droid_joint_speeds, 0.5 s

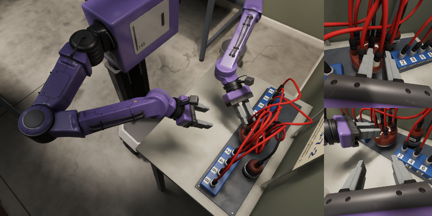R joints 81 71 91 132 51 40 16, 493 -105 182, 56 60 -57, 74 -68 1, 56. L joints 101 30 57 109 -5 56 92, 603 19 130, 84 -34 -43, -38 -93 0, 23. Torso joints 781. Base. Camera 645 -455 867, -37 34 -86, 73 69 -4

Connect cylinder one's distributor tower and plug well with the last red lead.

[0.00, 0.00, 0.00, 0.00, 0.00, 0.00, 0.00, 0.40, 0.07, 0.10, -0.03, 0.18, -0.03, 0.09, -0.02, 0.78, 0.000, 0.000, 0.000, 0.000]
